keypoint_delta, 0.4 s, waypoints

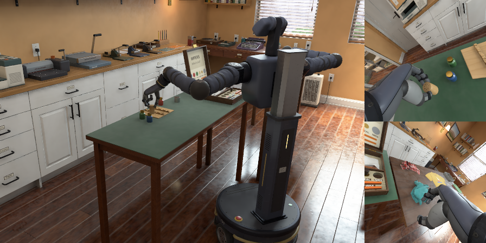R 680 527 2388, -4 98 17, -23 -18 96, 39, tips 15 20 124, 24 74 126, 7 74 125, -10 40 66, -21 39 59. L -159 599 1762, 0 100 0, 99 0 -15, 20, tips 15 -27 124, 24 -62 125, 6 -62 125, -10 -43 56, -22 -41 51. Base. Camera 1510, 1 37 93, 100 -3 0

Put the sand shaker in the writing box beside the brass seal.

R500500500499500504501501496t500500500i500500500m500500500r500500500l500500499 L547498584485500499517501503t501489497i499507498m500504498r500500500l500500500 B500500500
